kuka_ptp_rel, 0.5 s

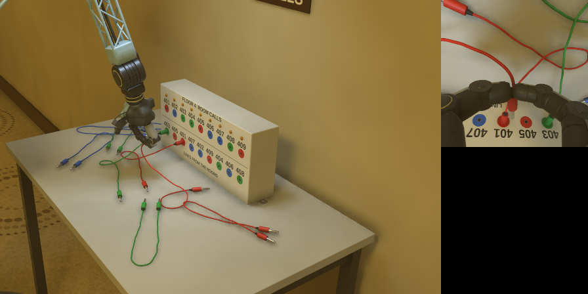R joints -6 41 -13 124 -101 -17 -7, 642 -3 108, 22 14 -97, -31 95 7, 0, tips 0 -15 157, 30 124 157, 0 8 160, -30 121 160. Torso joints 663. Base. Camera 137 -1589 888, 40 81 -43, 90 -43 3

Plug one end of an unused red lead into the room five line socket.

PTP_REL {A1 -2.81, A2 3.55, A3 4.93, A4 -2.12, A5 9.57, A6 6.47, A7 3.28}
